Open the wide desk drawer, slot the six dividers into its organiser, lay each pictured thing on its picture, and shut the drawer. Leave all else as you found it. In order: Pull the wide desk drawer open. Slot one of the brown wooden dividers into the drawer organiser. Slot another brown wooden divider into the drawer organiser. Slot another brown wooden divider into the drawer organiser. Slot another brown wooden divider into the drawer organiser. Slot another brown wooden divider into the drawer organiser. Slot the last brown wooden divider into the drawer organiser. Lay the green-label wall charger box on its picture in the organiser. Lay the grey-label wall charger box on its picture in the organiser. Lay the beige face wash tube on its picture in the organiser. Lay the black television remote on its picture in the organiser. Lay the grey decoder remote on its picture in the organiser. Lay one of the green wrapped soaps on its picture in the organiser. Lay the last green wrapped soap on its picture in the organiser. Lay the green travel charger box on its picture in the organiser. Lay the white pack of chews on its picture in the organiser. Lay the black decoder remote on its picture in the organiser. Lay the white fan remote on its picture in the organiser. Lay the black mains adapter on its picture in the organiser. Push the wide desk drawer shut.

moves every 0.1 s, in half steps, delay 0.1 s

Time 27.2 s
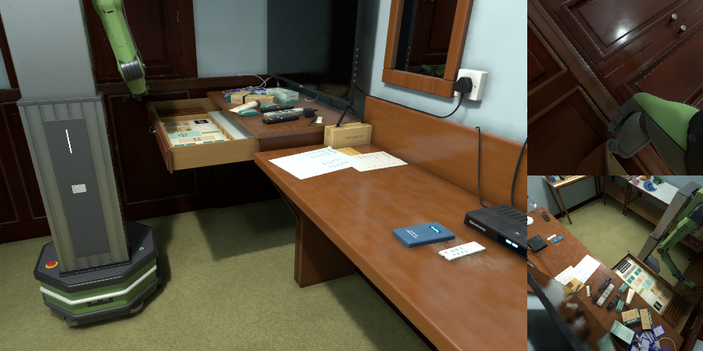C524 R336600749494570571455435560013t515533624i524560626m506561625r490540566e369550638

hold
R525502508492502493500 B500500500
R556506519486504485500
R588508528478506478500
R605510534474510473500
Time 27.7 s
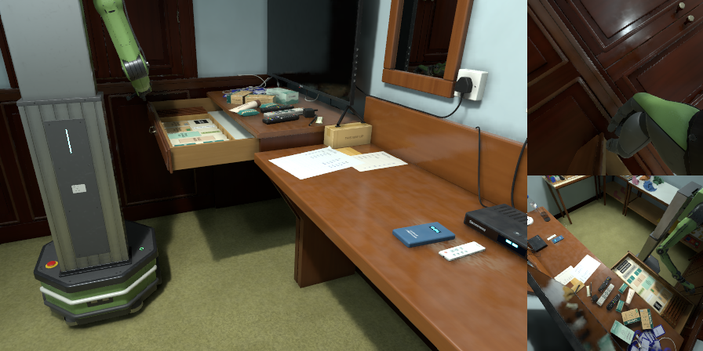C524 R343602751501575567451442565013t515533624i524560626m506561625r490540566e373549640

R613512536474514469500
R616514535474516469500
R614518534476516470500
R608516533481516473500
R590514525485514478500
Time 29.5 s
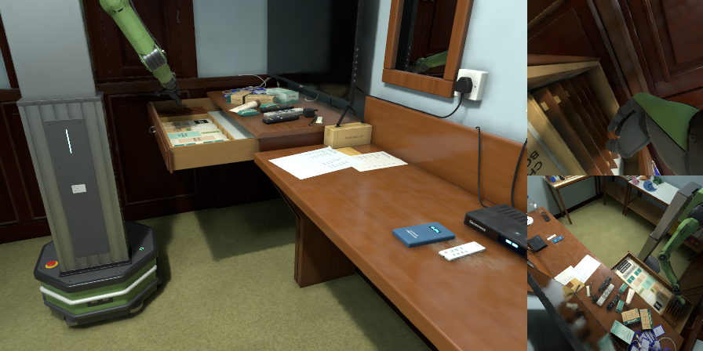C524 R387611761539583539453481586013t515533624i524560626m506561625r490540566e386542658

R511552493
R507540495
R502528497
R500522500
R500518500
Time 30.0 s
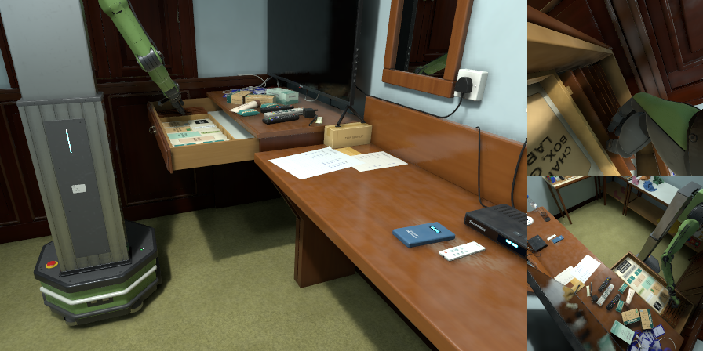C524 R389624760538584538455481587013t515533624i524560626m506561625r490540566e381543663

R500516500
hold
hold
Rt502497501i500501500
Rt501503501i500494500m500496501
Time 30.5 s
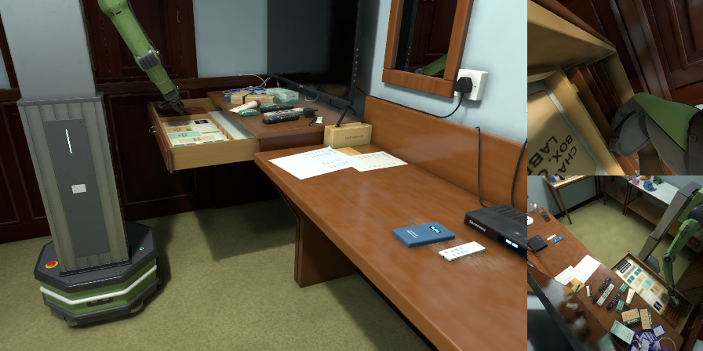C524 R389626760539584538455481587010t514535624i523560626m506561625r490540566e378543666

hold
Rt501504500i500494500m500495500
R500500500t501503500i500495499m500494499
Rt501500500i500498500m500494500
Rt501503499i499497499m500499499
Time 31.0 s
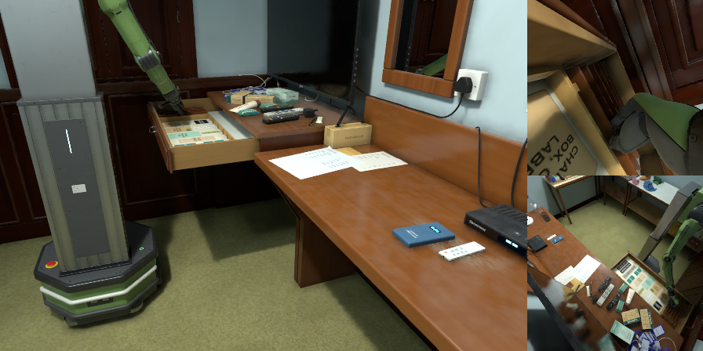C524 R389627760539584538455482587002t515538625i524554626m506555626r490540566e378543666

Rt501511496i499494498m500498498r500500498
Rt502517493i498491496m499495496r500500497
Rt502518493i498490496m499493496r500500497
R500494500r500500497
R500484500r500500497
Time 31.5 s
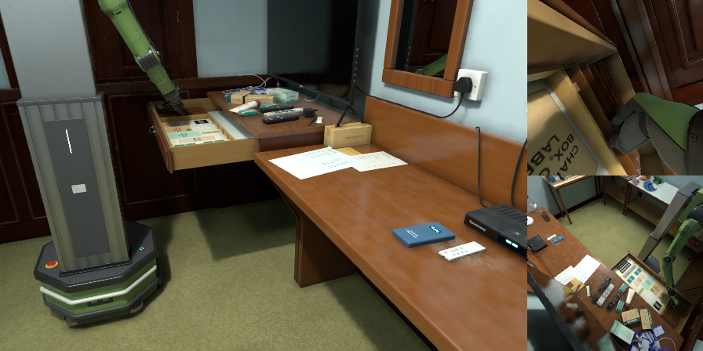C524 R389627760539584537455482587000t515540624i524553626m506554625r490540563e378543666

R500472500499502502500r500500497
R498464499r500500497
R500452500
R501442498r500501498
R504428498499500497500
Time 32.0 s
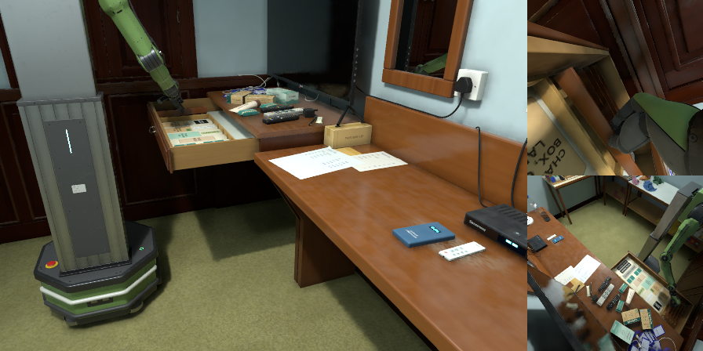C524 R389619760538585537456482588000t514539624i525552626m506554625r490540559e384542660

R506416497
R507406492499502497500r500501499
R507400488499504497500
R504408486499504497500
R498428487499502497500r500501499
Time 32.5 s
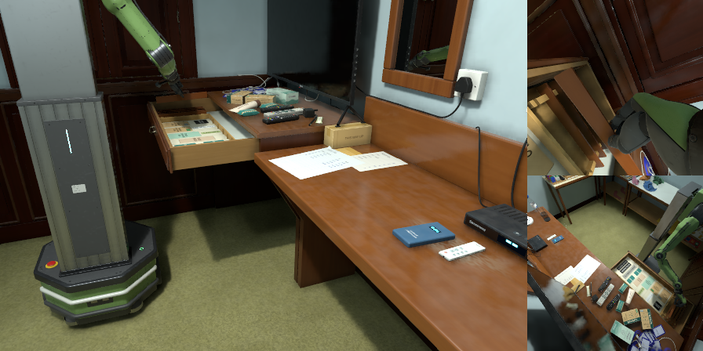C524 R391594758541584536458483589000t514539624i525552626m506554625r490542557e401534651

R496456491
R498482496
hold
hold
B498500500
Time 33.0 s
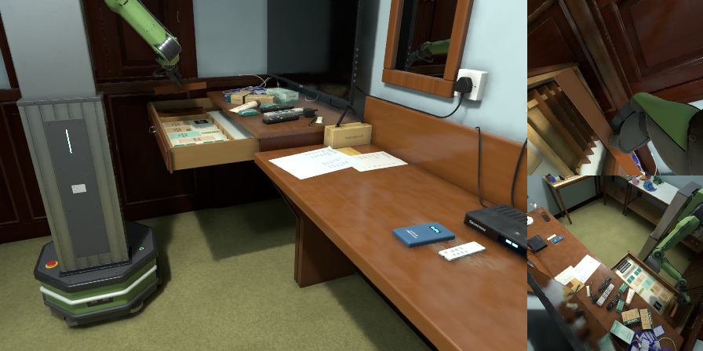C524 R391587756542583535458484589000t514539624i525552626m506554625r490543556e405531651

B492500498
B483500496
B474500493
R501496494 B465500491
B457501489
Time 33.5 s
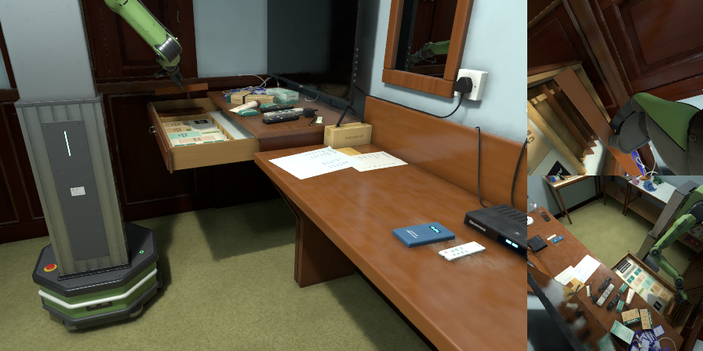C524 R396587746543584534459484590000t514539624i525552626m506554625r490543556e408531640

R499498497500500500500 B450501488
B444501488
B438501488
B433501486
B429501485
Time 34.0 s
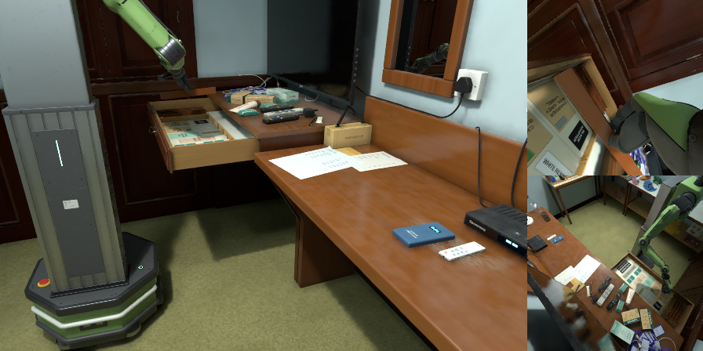C524 R409587717544584532463484592000t514539624i525552626m506554625r490543556e416531615

B428501484
B427501484
B427501484
Rt503517494i497490496 B428501484
B430501484
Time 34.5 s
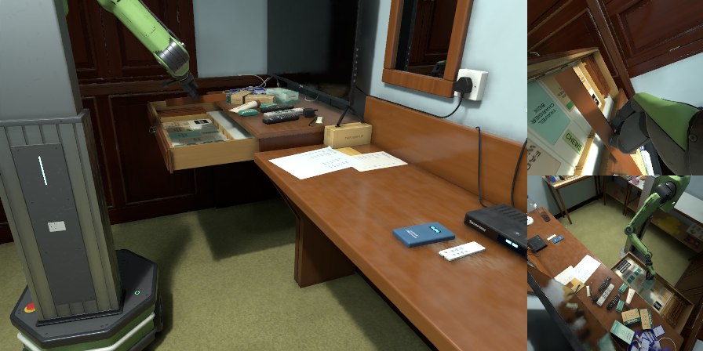C524 R427587675546584530469484594000t514539624i525552626m506554625r490543556e427531573

B434501486
B439501487
B445501488
B451501490
B458500492
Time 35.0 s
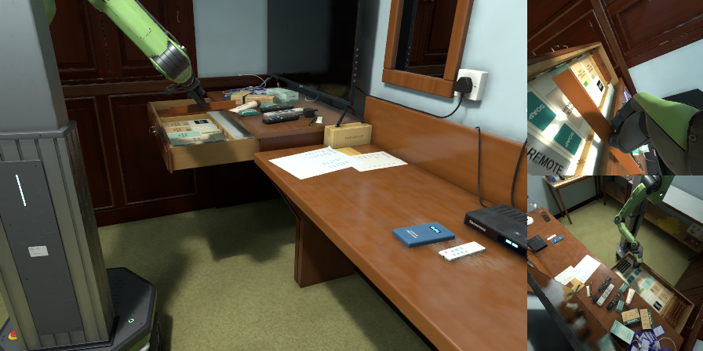C524 R440587638548583528473484595000t514539624i524552625m506554625r490543556e435531535

B467500494
B476500494
B485500495
B493500498
hold
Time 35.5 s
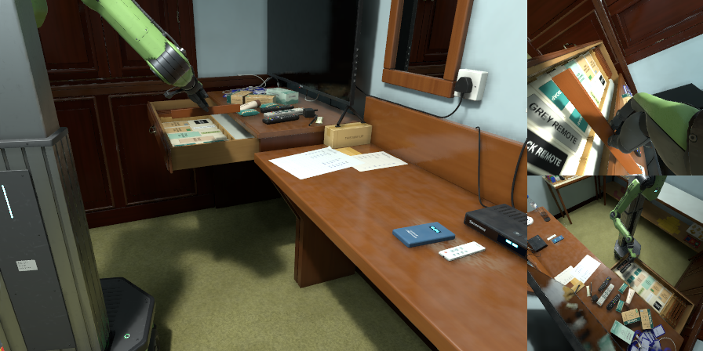C524 R444587623548583527475484595000t514539624i524552625m506554625r490543556e439531517

hold
hold
hold
hold
R495528509501496498500
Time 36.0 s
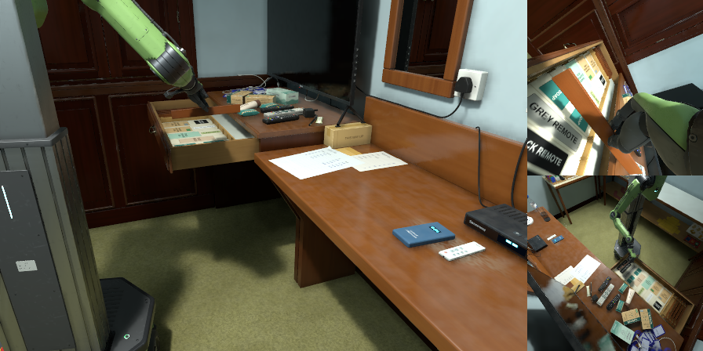C524 R444587623548584527475484596000t514539624i524552625m506554625r490543556e439531517

R490558517501492498500
R482586522500488496500
R476596521500488496500
R479594513501492498500
R490580506502496501500
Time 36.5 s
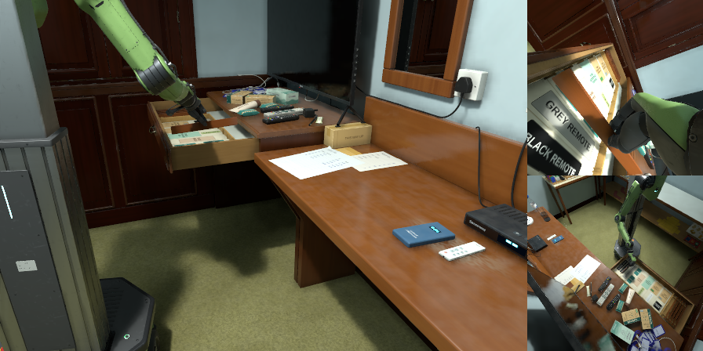C524 R440605627548582531467484593000t514539624i524552625m506554625r490543556e427540522

R497564501
R498546499
R499526497500500500500
hold
hold
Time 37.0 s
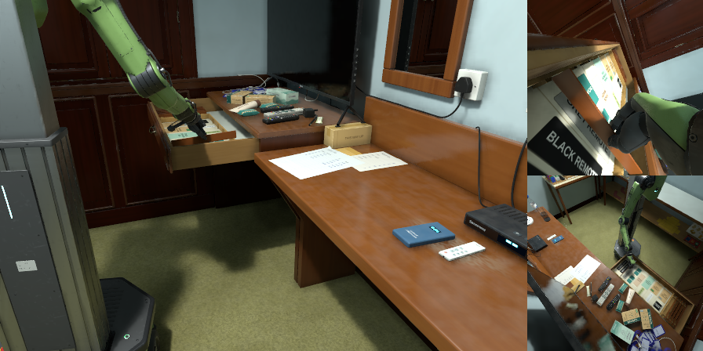C524 R440618627547583532466484593000t514539624i524552625m506554625r490543556e419543528

R500498500
hold
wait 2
R501500498502500501500
R502504497
R502508497
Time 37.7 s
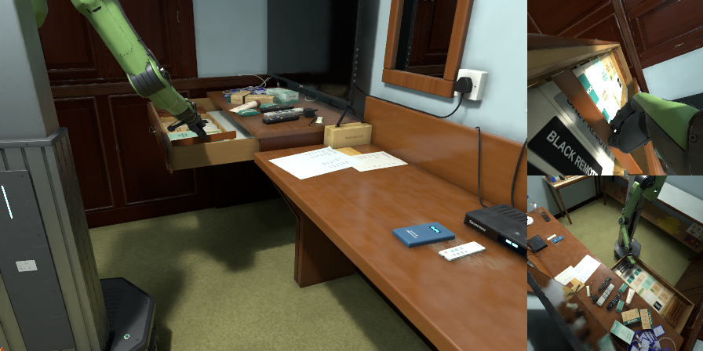C524 R440618628546583532466483593000t514539624i524552625m506554625r490543556e419543528

R498510499
R497512501
R496512500499502502500
R497510501
R498510499t504518493i496489495m500494497
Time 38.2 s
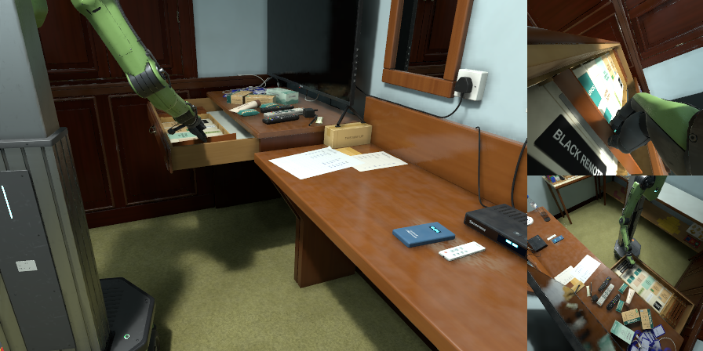C524 R440621627546583532467483593000t514539624i524552625m506554625r490543556e418543530

R498512499
R500512500
R500512500i498490496
R500512500
R500512500
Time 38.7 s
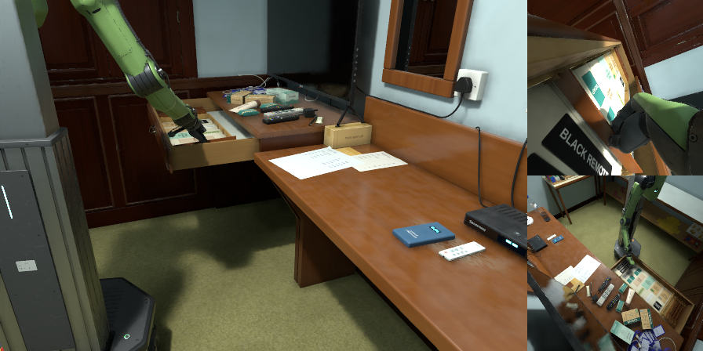C524 R440624627546583531467483593000t514539624i523552625m507554625r490543556e416544532

R500512500
R500510500
R502510501501500498500
R500510500
R500508500
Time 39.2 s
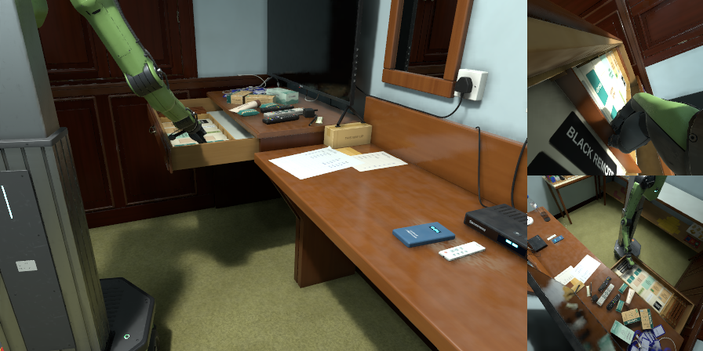C524 R440627627546583532467483593000t514539624i523552626m507554625r490543556e414544535

R500502500500500500500
hold
hold
R500502500t503513495i499493497m499495498
Rt501504499i500498499m500498499
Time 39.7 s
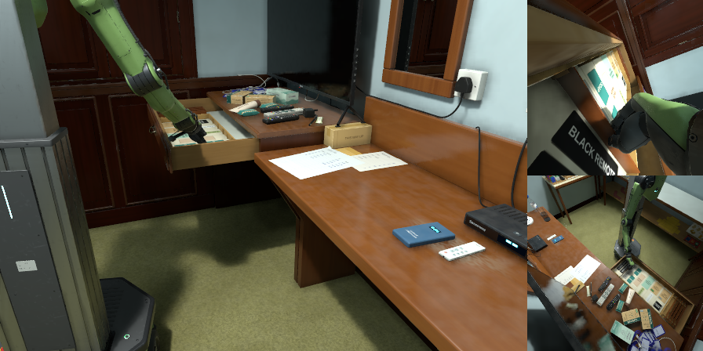C524 R440627627546583532467483593000t514539624i523552625m507554625r490543556e414544536

Rt500499500i500501500m500501500
Rt500498500i499502500m500502500
Rt500497500i500503500m500503500
Rt500496500i500504500m500504500
Rt501496500i500506500m500504500r500498504
Ri500505500r500497506
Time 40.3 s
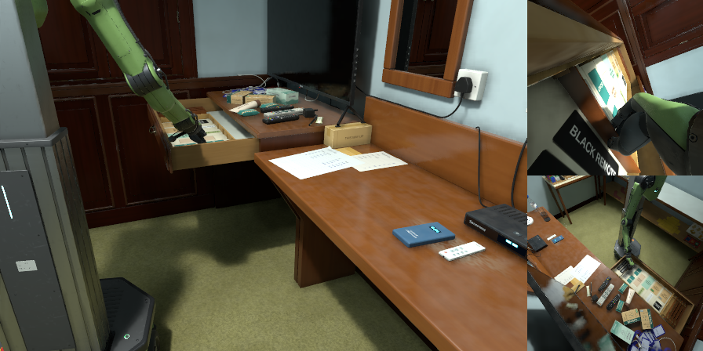C524 R440628627546583532467483593008t514535624i523557626m507559625r490543556e414544536

Rr500498507
Rr500500506
R500498500r500500504
R500484500
R500468500
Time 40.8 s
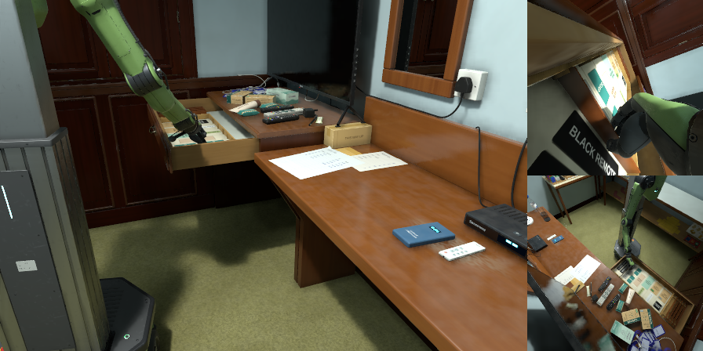C524 R440628627546583532467483593013t515533624i523561625m507561625r490540565e414544536

R501450498
R505438496
R518430485502504504500
R532432473505506507500
R538450467506508510500
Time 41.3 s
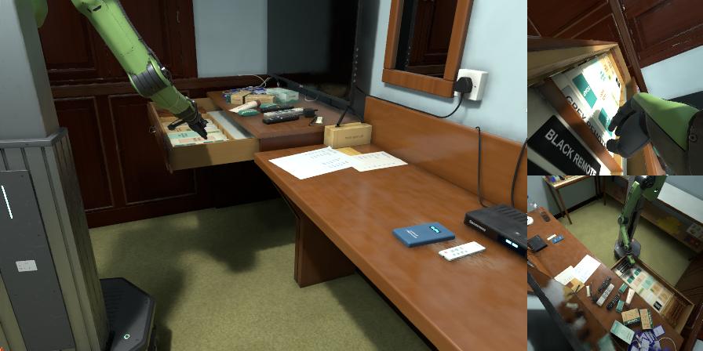C524 R441615626546583532468482593013t515533624i523561625m507561625r490540566e422542525

R534474469505506512500
R522490483
R509498493
hold
hold
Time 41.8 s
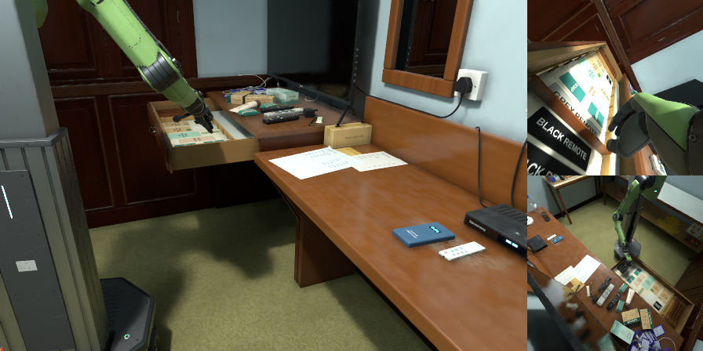C524 R448608620541585533473477594013t515533624i523561626m507561625r490540566e431537518

hold
B504500501
B511500502
B520500505
B529500507
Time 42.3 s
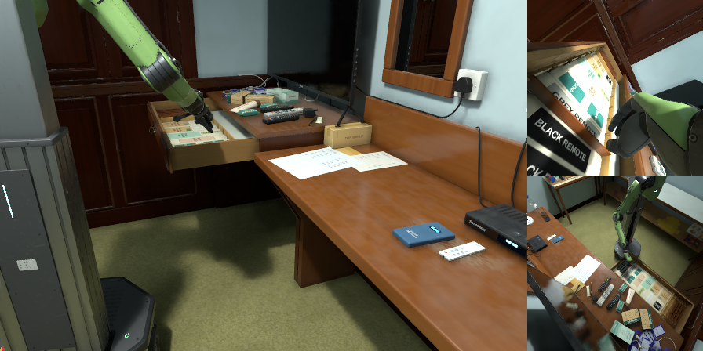C524 R448607621541585533473477593013t515533624i523561625m507561625r490540566e431537520

B537500509
B544500510
B550501512
R499500502 B556501513
B562501513
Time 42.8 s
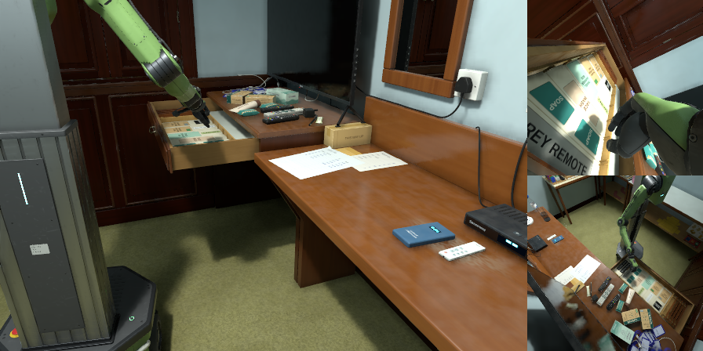C524 R440608645540585534470477593013t515533624i523561625m507561625r490540566e427537542

B566501513
B569501515
B572501516
B574501516
B574501517
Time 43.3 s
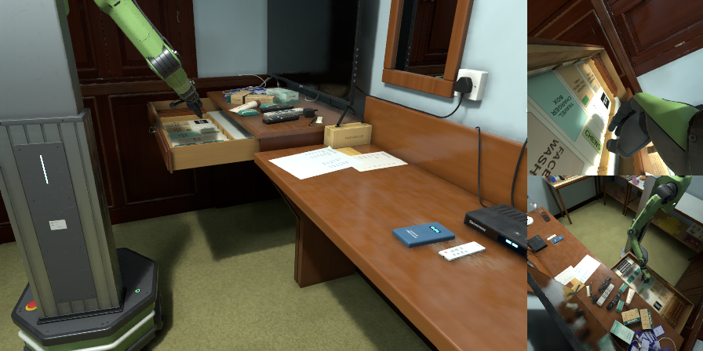C524 R426608684538585536465477591013t515533624i523561625m507561625r490540566e418537580

B574501516
B572501516
B570501516
B567501515
B562501513
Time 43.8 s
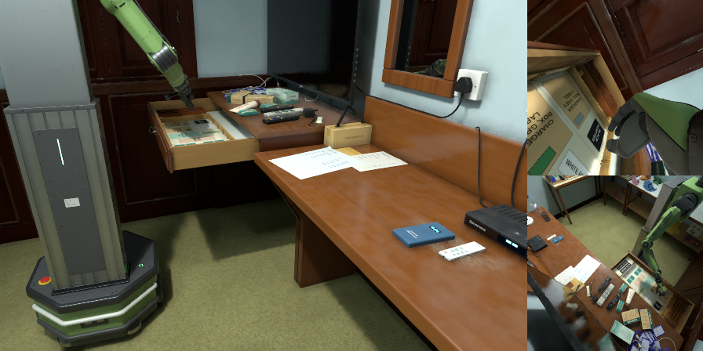C524 R408608726536585538460477589013t515533624i523561625m507561625r490540566e407537622

B558501512
B551501511
B545501510
B537501508
B530500505
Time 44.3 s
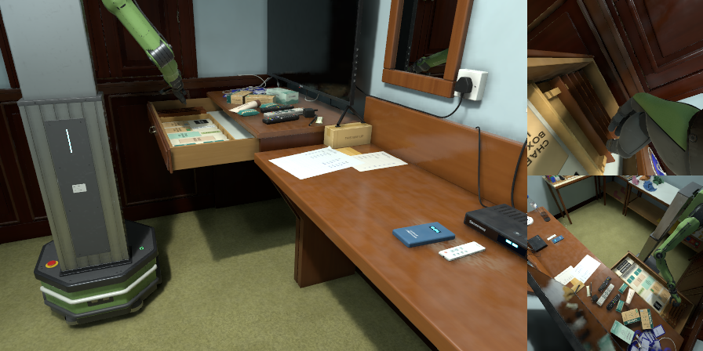C524 R391608760534585540455478587013t515533624i523561625m507561625r490540566e394537658

B522500503
B513500502
hold
hold
R499502497 B500500500
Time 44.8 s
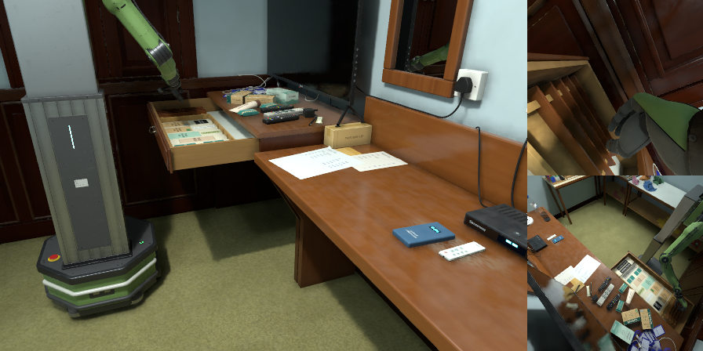C524 R387608768534585540454478586013t515533624i523561626m507561625r490540566e392537664

R498526496
R494552499
R493566496
R496564495
R498552496
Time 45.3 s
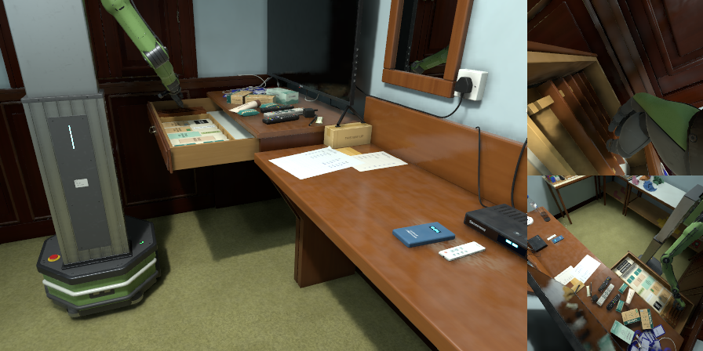C524 R387616767533585540454477586013t515533624i523561626m507561625r490540566e386540666

R497536498
R498526499501500498500
R498520499t500504500i500496500m500496500
R500510500i500495500m500495500
Rt500504500i500495500m500495500
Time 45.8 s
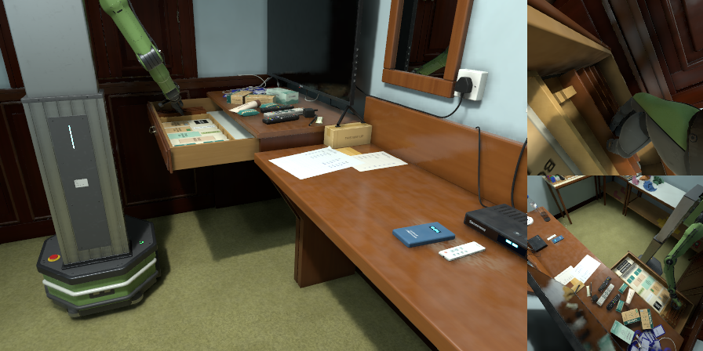C524 R386626767534585541454477586011t515534624i523560626m507560625r490540566e379543672

R499500502t500499500i500494500m500495500
Ri500494500m500495500
Rt500502499i500499499m500500499
Rt501509498i499498498m499499498r500500499
Rt502515495i499496497m499496497r500500497
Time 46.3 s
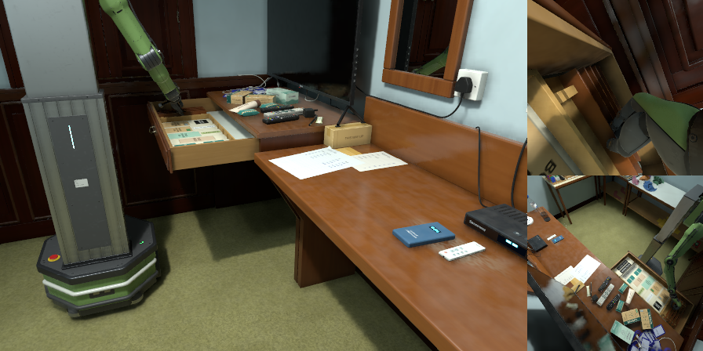C524 R386626767534585541454477586003t515534624i523552626m507553625r490540566e379543672

Rt502517494i499493497m499493497
R500500500r500500497
R500496500t501514495r500500497
R500484500i498493497
R499470502r500500497
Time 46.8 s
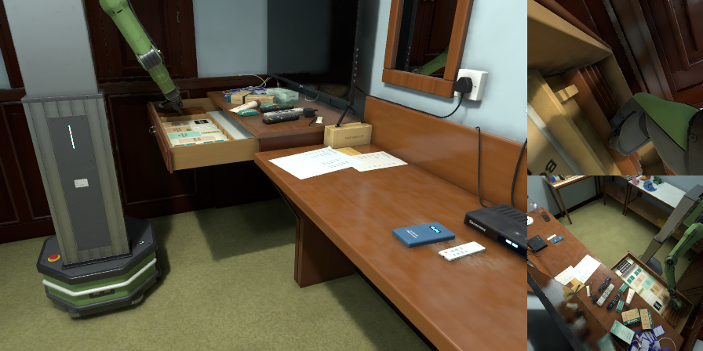C524 R386626767534585541454477586000t515538624i524552625m506553624r490540561e379543672

R499458502500500500500
R502446501r500501497
R503434499501500503500
R504422500
R504412500500500500500r500501499
